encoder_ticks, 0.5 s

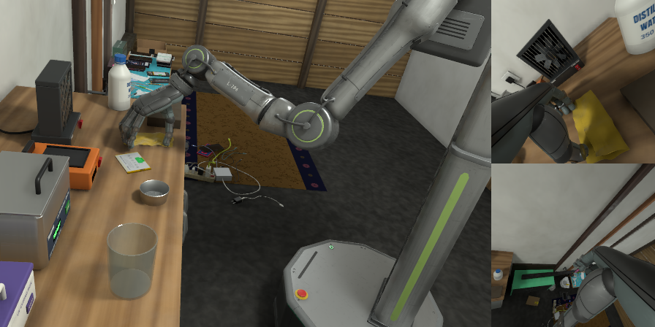R joints 132 14 22 15 -114 20, 673 -22 1725, 0 0 -100, 100 0 0, 114, tips 18 -13 147, 25 124 148, 5 125 149, -15 125 145, -33 123 122. L joints 16 21 88 -10 -82 46, 633 489 818, -7 8 -99, -70 -71 -1, 74, tips 17 -10 148, 25 -102 149, 5 -102 149, -15 -102 145, -33 -104 130. Torso joints 841. Camera -11 1275 1365, 36 -79 -50, -85 -49 17
3551,2207,2297,2220,750,2278,114,18,-13,147,25,124,148,5,125,149,-15,125,145,-33,123,122,2235,2292,3050,1939,1113,2570,74,17,-10,148,25,-102,149,5,-102,149,-15,-102,145,-33,-104,130,841

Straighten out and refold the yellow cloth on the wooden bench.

3554,2206,2290,2219,753,2277,114,18,-13,147,25,124,148,5,125,149,-15,125,145,-33,123,122,2210,2306,3076,1996,1156,2482,75,18,-9,148,25,-102,149,5,-102,149,-15,-102,145,-33,-104,130,841
